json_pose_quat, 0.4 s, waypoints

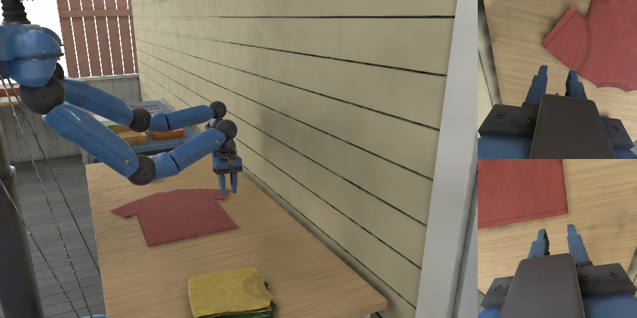R 626 -138 148, 0 0 -100, 100 0 0, 32. L 703 179 148, 0 0 -100, -100 -1 0, 32. Base. Camera 158 -1468 753, 34 88 -33, 93 -37 -3
{"right": {"position": [0.626, -0.138, 0.148], "rotation": [0.002, -0.705, -0.709, 0.001], "gripper": 0.032}, "left": {"position": [0.703, 0.179, 0.148], "rotation": [0.000, 0.711, -0.704, -0.001], "gripper": 0.032}, "base": [0.000, 0.000, 0.000]}

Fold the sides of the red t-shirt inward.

{"right": {"position": [0.627, -0.140, 0.049]}, "left": {"position": [0.704, 0.178, 0.050]}}
